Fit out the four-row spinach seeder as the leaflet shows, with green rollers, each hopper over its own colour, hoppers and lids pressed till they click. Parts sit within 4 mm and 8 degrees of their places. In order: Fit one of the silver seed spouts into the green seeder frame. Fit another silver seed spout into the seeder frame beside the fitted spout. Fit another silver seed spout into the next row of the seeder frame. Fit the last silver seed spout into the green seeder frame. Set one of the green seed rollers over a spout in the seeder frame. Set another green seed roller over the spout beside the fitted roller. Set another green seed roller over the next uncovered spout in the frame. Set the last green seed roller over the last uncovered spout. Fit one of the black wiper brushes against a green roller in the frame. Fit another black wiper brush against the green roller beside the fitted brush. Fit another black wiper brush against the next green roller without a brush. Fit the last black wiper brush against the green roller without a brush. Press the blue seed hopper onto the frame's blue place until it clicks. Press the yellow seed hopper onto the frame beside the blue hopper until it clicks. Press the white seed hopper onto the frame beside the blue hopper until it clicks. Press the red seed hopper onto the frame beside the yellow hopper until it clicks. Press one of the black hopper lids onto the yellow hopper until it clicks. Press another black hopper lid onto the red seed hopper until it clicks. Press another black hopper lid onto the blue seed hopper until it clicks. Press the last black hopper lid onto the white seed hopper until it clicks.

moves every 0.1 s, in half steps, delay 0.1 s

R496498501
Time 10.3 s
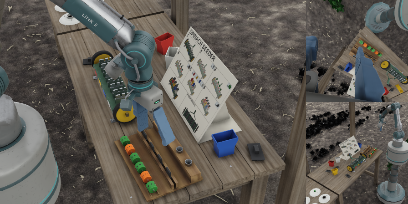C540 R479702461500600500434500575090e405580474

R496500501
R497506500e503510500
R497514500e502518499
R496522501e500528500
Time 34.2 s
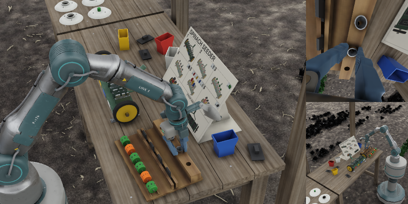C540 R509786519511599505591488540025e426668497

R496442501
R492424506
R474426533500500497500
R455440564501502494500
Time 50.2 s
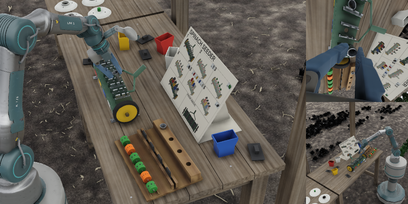C540 R447755603538592512587460530025e385655517

R474518529502500496500
R488510511
hold
hold
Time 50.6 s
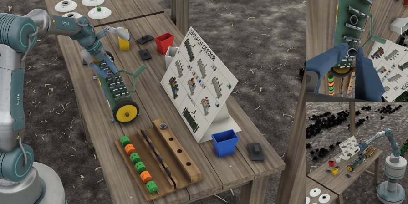C540 R442759609540591513586458529025e383657523

hold
hold
hold
R503496493
hold
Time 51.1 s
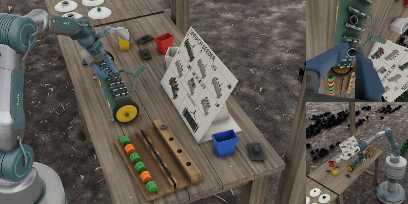C540 R443759609540591513586458529025e383657523

hold
R500498497
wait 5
R500508497
R500522497
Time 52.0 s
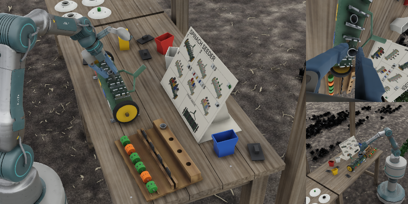C540 R443759608540591513586458529025e383657523

R502532499
R502534499
R500534497
R499530496
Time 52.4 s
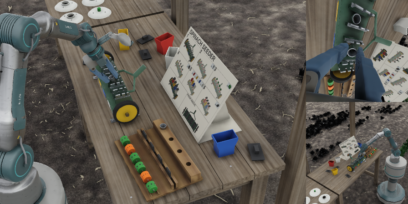C540 R443767609540591513586458529025e385659525

R498522497
R498514497501500502500
R498508497
R499504496
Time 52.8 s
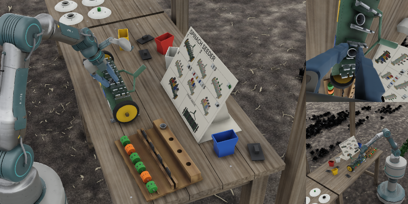C540 R443772609540591513586458529025e386660528

hold
hold
hold
R499498496500500500510
R499498496500500500505
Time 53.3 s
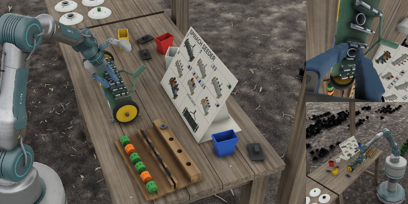C540 R443772609540591514586458529025e386660528

R499498498
hold
hold
hold
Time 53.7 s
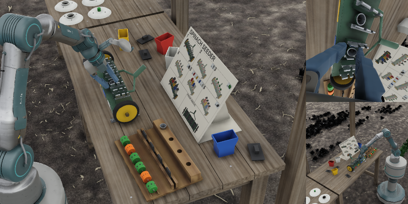C540 R443772609540591513586458529030e386660528

R501494494496500508500
R501490494492500523500
R499484496490500534500
R497480495488500538500
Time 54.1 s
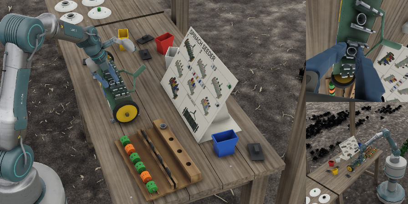C540 R443771608530595510590469530030e387661528

R491484494489500530500
R485492493
R488502494500500503500
R498506497
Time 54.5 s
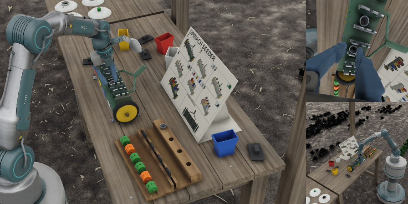C540 R441769608513599504594486532030e392663530

R508510501
R512512503
R510516500
R506520498
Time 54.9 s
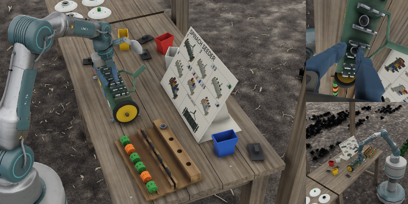C540 R443772608513599504594486532030e393664531

R500520497
R499520498
R499514498
R500506497
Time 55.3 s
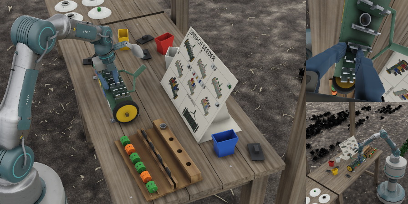C540 R443777608513599504594486532030e394666533

hold
hold
R500484497500500500505
R500468497
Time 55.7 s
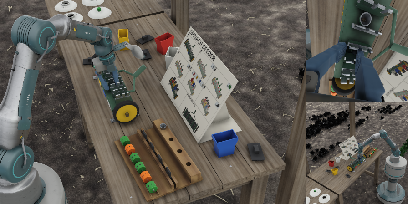C540 R443777608513599504594486532030e394666533

R499448498
R503440493
R523446471
R549458448500498500500
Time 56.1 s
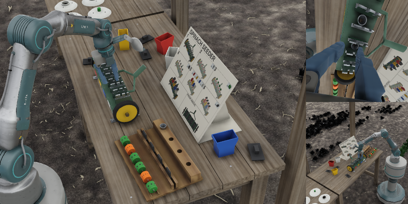C540 R444767608514599504594486532035e393663530

R565474429
R570486423500496500500
R572498419498496501500
R575502419500496500500
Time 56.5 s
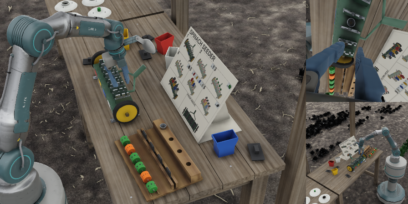C540 R457763593513599505593486534035e396660522

R575506419500496500500
R574506418
R572510419500498500500
R572514422500496500500
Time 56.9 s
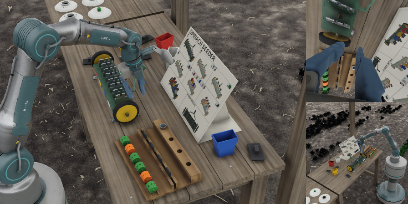C540 R473764576512599505592487536035e401659515

R570524423
R567534425497498500500
R561540431497498500500
R554542442499496498500
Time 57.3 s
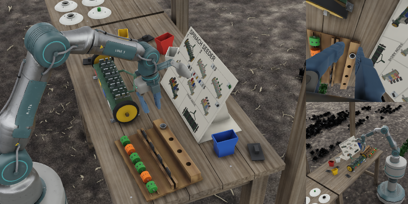C540 R488771559511599505592488538035e410661511

R539534458
R522524472
R508510487
hold
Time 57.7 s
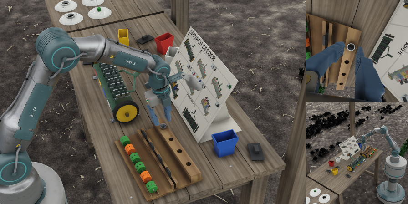C540 R496778551511599505591488540035e417664509

hold
hold
hold
hold
R497498502
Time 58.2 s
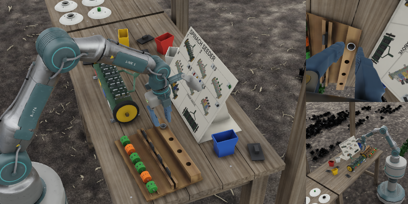C540 R496778551511599505591488540035e417665509

hold
R497496502
hold
hold
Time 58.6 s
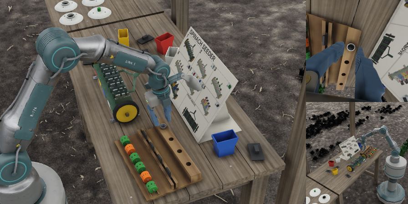C540 R495778552511599505591488540035e417665509

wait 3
R497510500
R497524500
R497532500
R496530498
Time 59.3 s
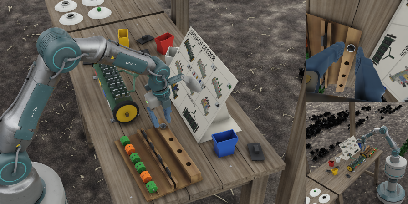C540 R495781552511599505591488540035e418666510

R496522498
R495514496
hold
R496500498
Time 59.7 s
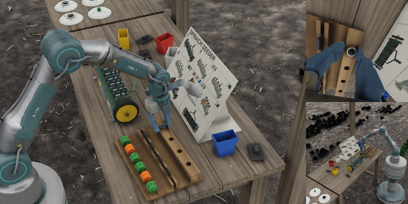C540 R495786551511599505591488540035e420667511

hold
hold
R498496501500500500486
hold
R497498500
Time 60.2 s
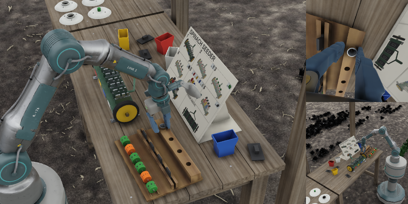C540 R495786551511599505591488540035e420667511

hold
hold
R497498500500500500495
hold
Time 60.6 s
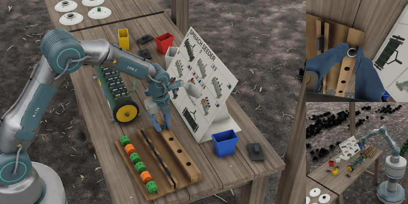C540 R495786551511599505591488540025e420667511

hold
R497486500
R497468500
R497442500
R494424502
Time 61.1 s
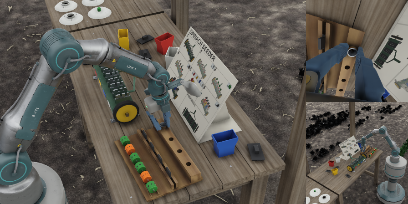C540 R495784551511599505591488540025e418666510

R474426521502500496500
R449440542503502490500
R432450553503504488500
R428452557506504488500
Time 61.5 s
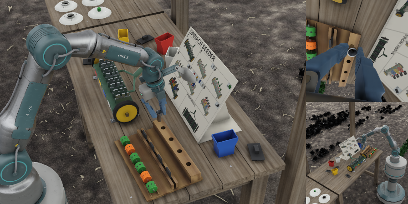C540 R490770556515599506591484539025e409660508

R429456558506504488500
R427460560506504488500
R426462558505504489500
R424464559505504489500
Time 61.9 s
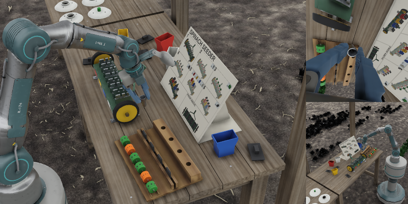C540 R475761568525596509590474535025e396654507

R424472559506504488500
R424484559506502488500
R430502553505502489500
R441516548505504489500
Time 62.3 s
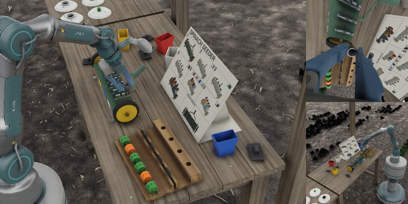C540 R459755581534593512588464531025e386652507

R457522533
R474516519502502496500
R487508507
hold
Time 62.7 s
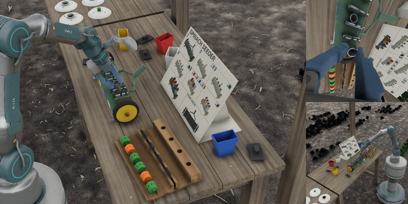C540 R450759589540591513586458529025e383652510

hold
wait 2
R500496497
R502496496
hold
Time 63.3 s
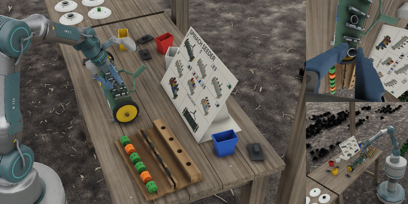C540 R449759590540591513586458529025e383652511

hold
R499498496
hold
hold
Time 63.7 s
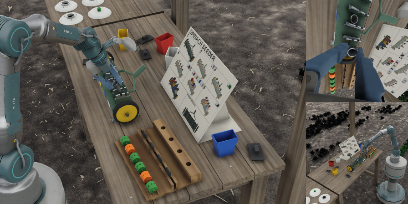C540 R449759589540591513586458529025e383652510

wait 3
R499510498502500499500
R499522498
R500530500
R500534500
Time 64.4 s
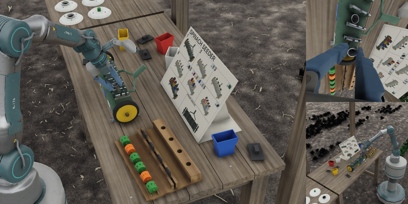C540 R449761589540591513586458528025e383652511

R500534497
R500530497
R498522497
R498516497
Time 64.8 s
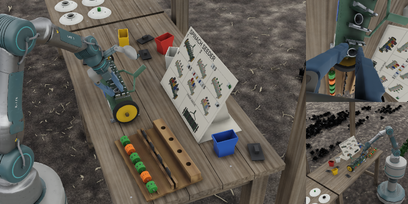C540 R450769590540590513586457528025e385654515

R498508497
R499504498
hold
hold
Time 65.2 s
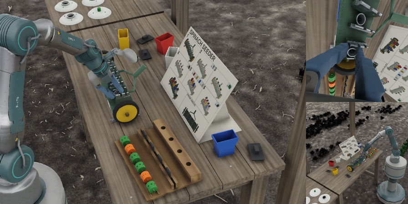C540 R450772590541590514586457528025e386655516

hold
R498498497500500500510
R498498497500500500505
hold
hold
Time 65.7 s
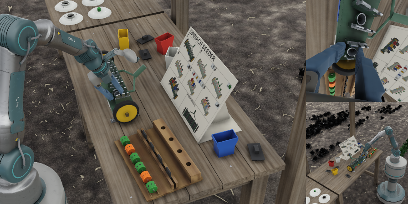C540 R449772589541590514586457528035e386655516

hold
hold
R500496497496500508500
R502490496492500523500
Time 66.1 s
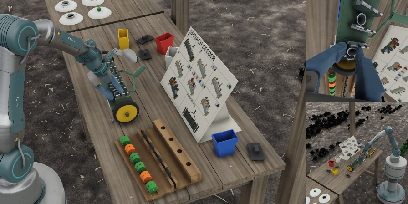C540 R449772589540591513586458529030e386655516

R499484496490500534500
R497480495488500538500
R491484494489500530500
R485492493496500515500
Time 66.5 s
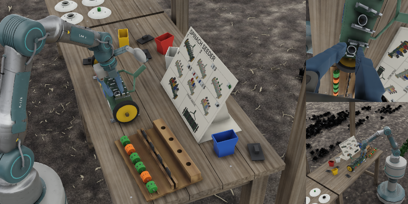C540 R449770589517598505593482531030e391657518

R487500495
R499506498500500500500
R508512501
R511512502
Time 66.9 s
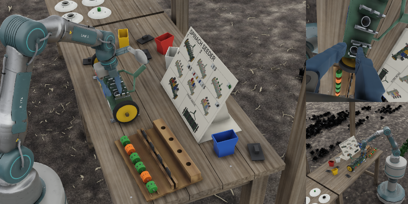C540 R448770589513599504594486531030e392657519

R507516500
R503524498
R502524499
R500520497
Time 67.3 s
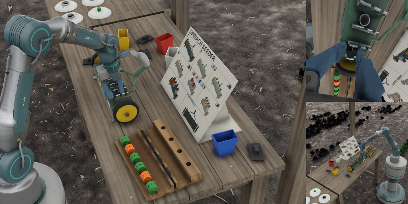C540 R449775589513599504594486531030e394659521

R500514497
R500506497
hold
hold
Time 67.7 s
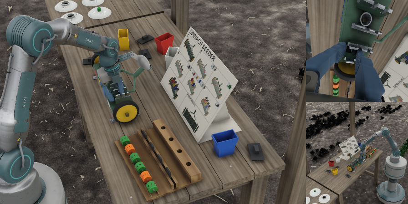C540 R449777589513599504594486531030e395660522

R499484498500500500512
R499468498
R499448498
R501440492
R510446466501498502500
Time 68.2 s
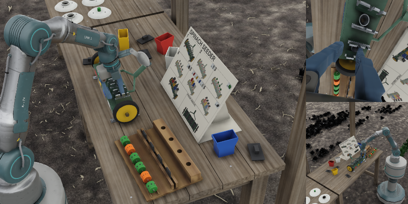C540 R449772589513599504594486531042e393659520

R521462433500498503500
R529482410498498504500
R532498401498498504500
R534510397498498504500
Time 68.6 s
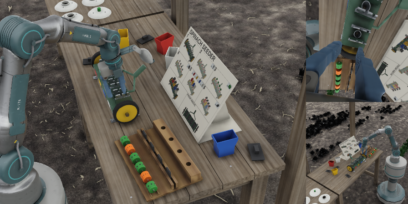C540 R453764577512599504594488532042e392654511

R533514398
R534516399498498501500
R534518399497496502500
R533518398
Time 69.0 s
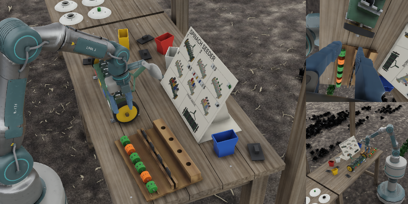C540 R460767556509600504594490534042e392652502

R533516398498498504500
R533516398498498504500
R534518399497498502500
R531518399497498502500
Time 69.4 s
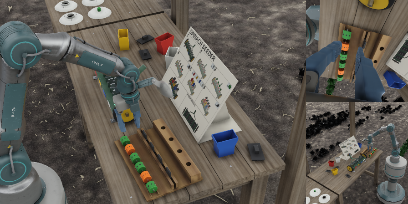C540 R467771534506600504593493536042e395652496

R531518399497498502500
R533518398497498502500
R534518399497498502500
R532518401497498502500
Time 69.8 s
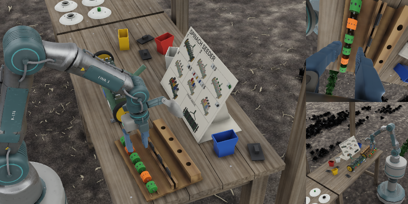C540 R474775513503600503593496538042e400653490

R532518401497498502500
R530520407496498501500
R526524420496498501500
R518522443497498502500
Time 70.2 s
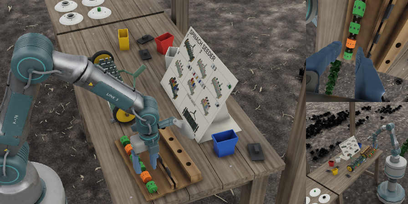C540 R481780492501600502592499539042e407655484

R512518465
R504510485
hold
R497496500
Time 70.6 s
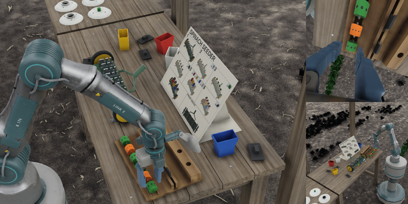C540 R484784483499600501592500540042e413657481

hold
hold
hold
R497498502
R495498503
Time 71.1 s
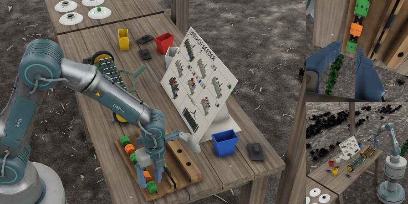C540 R484784483500600500592500540042e412657481

hold
hold
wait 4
R498512501
R497526502
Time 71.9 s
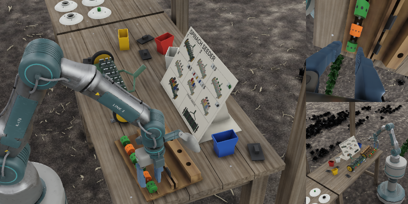C540 R484784483500600500592500540042e412657482

R497536502
R497536500
R496526498
R493516497
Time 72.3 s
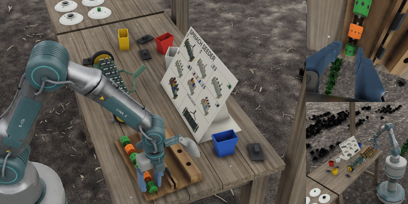C540 R484791484499600500592500540042e417660482

hold
hold
hold
R497498500499500498485
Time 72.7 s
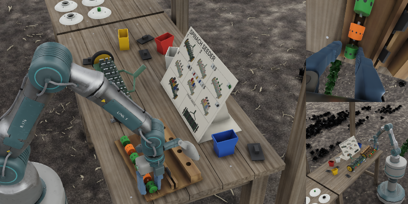C540 R483794483500600500592500540042e418660482

hold
R497498502500500500500
hold
hold
